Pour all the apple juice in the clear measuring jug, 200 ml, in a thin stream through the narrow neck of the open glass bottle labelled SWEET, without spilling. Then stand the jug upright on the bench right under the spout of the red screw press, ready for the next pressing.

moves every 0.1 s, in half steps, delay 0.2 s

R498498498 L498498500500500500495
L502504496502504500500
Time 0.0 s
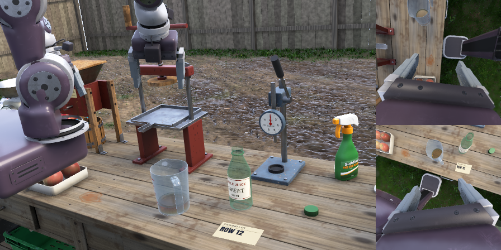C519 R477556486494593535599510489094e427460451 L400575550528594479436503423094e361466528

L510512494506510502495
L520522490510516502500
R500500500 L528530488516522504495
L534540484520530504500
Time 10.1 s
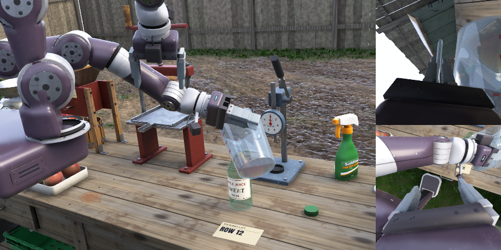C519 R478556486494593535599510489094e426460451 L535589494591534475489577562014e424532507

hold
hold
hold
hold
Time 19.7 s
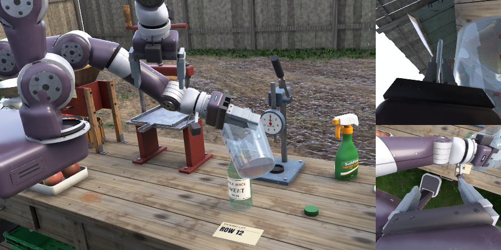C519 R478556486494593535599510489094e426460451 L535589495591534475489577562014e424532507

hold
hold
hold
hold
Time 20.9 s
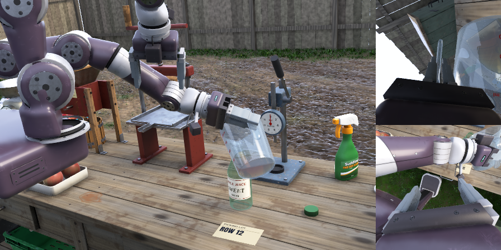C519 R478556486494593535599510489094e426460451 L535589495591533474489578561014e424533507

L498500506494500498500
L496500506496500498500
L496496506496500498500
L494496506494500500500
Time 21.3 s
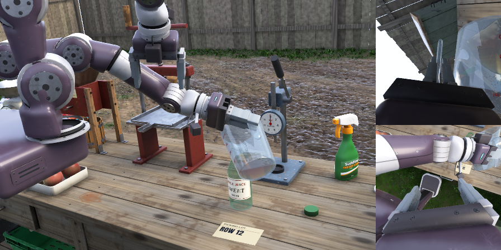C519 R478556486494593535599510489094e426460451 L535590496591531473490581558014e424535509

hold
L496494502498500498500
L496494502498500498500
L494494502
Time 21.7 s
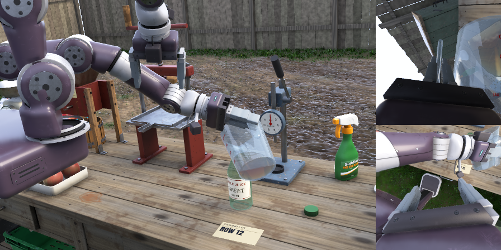C519 R478556486494593535599510489094e426460451 L535590497591530472490583555014e424535510

L496494502498500500500
L496494500
L496494500498500498500
L496492502
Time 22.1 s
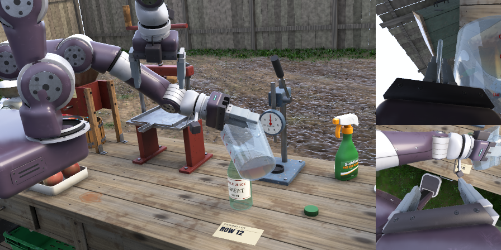C519 R478556486494593535599510489094e426460451 L535589497591529471490584553014e424535510

hold
L494494502498500500500
L494494500
L496494500498500498500
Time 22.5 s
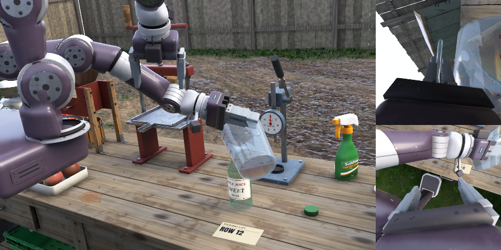C519 R478556486494593535599510489094e426460451 L535589498591528471491585553014e424535510

L496494500
L496494502
L496494502498500500500
L496494502
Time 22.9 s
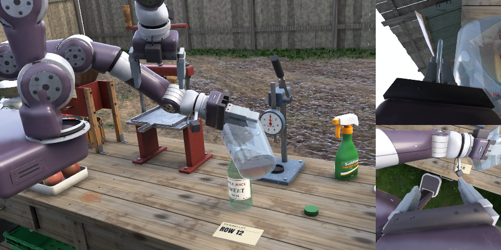C519 R478556486494593535599510489094e426460451 L535589498592527470491586551014e424535511

L494494502
L494492500498500498500
L496494500
L496494500
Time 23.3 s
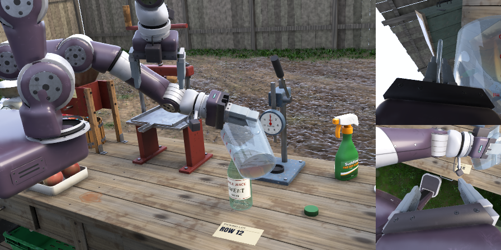C519 R478556486494593535599510489094e426460451 L535588499591527470491586550014e424535511

L496494502498500500500
L496494502
L496494502
L494492500498500498500
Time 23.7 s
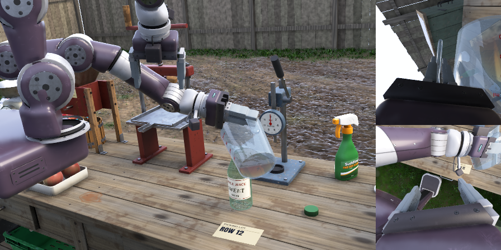C519 R478556486494593535599510489094e426460451 L535588499592526470491587549014e424535511

L494492500
hold
L496494502
L496494502498500500500
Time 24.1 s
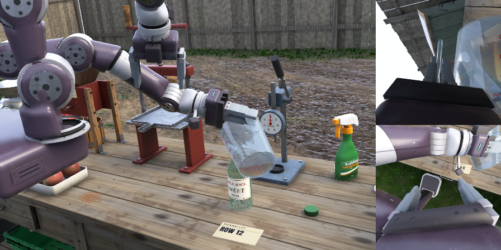C519 R478556486494593535599510489094e426460451 L535587499592525469491588547014e424534512

L496494502
L496494502498500498500
hold
L494494502498500500500
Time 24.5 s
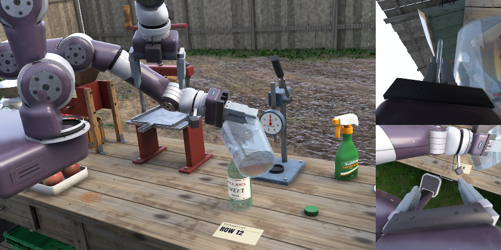C519 R478556486494593535599510489094e426460451 L535587500592525469491588546014e424534512

hold
L496494500498500498500
L496494500
L496494502
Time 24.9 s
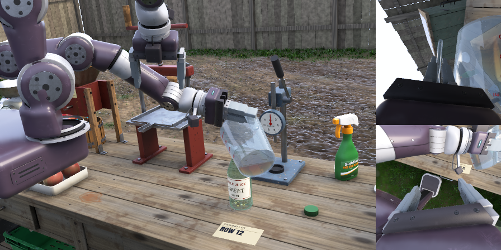C519 R478556486494593535599510489094e426460451 L535587500592525469491589545014e424534513

L496494502498500500500
L494494502
L494494502
L496494502498500498500
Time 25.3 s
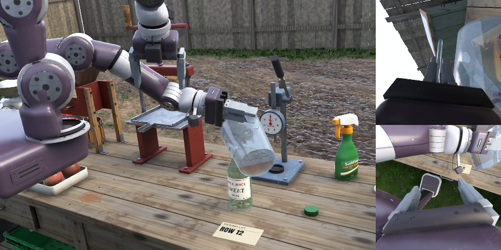C519 R478556486494593535599510489094e426460451 L535586501592524468492590544014e424534513

hold
hold
hold
hold
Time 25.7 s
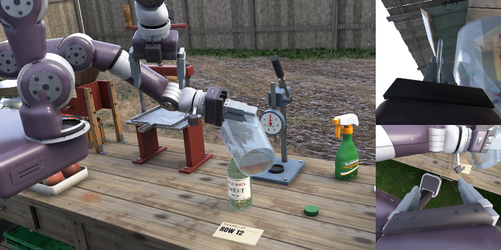C519 R478556486494593535599510489094e426460451 L535586501592523468492590543014e424534513

hold
L494494498
hold
L494494498
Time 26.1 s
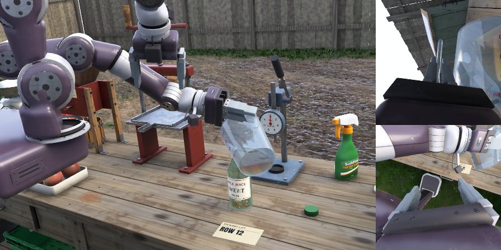C519 R478556486494593535599510489094e426460451 L535586501592523468492590543014e424534513

hold
hold
hold
hold
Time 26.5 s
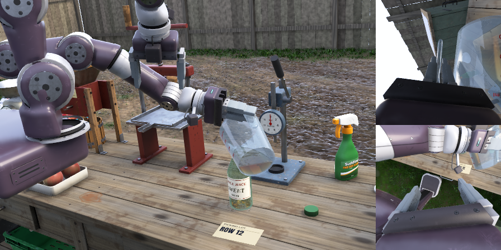C519 R478556486494593535599510489094e426460451 L534586501592523468492590543014e423534513

L496494500
L496494502498500500500
L494494502
L494494502498500498500
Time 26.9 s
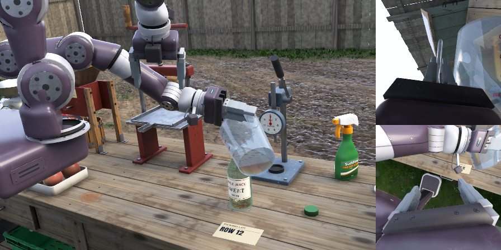C519 R478556486494593535599510489094e426460451 L534585501592523468492590542014e423533513

hold
L496494500498500500500
L496494502
L496494502498500498500
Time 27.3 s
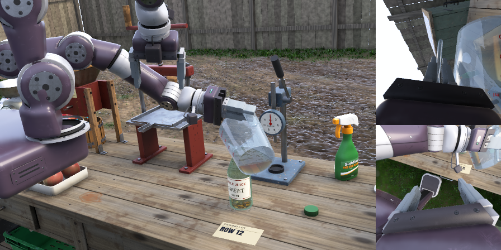C519 R478556486494593535599510489094e426460451 L534585501592522468493591541014e423533514

L496494502
hold
L496492500498500500500
L494494500
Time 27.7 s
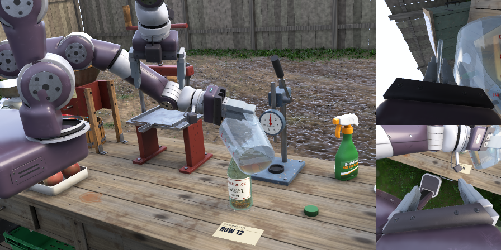C519 R478556486494593535599510489094e427460451 L534585502592521467493591540014e423534514

L496494502
L496496502498500498500
L496494502
L494494502498500500500
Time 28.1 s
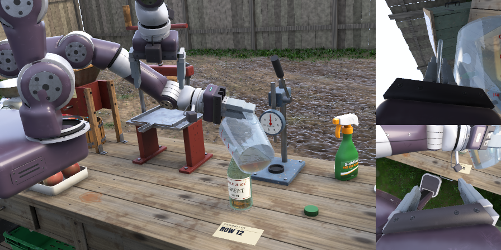C519 R478556486494593535599510489094e426460451 L534584502592521467493592539014e423533514

L496494500498500500500
L496494500
L496494502498500498500
hold
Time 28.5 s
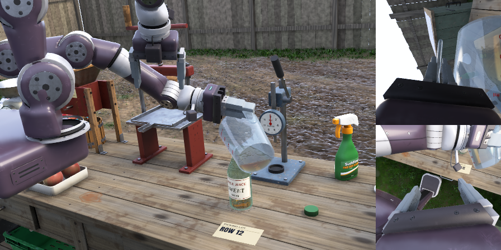C519 R478556486494593535599510489094e427460451 L534584503592520467493593537013e423533515

L494496502
L494494502498500500500
L496494502
L496494502498500498500
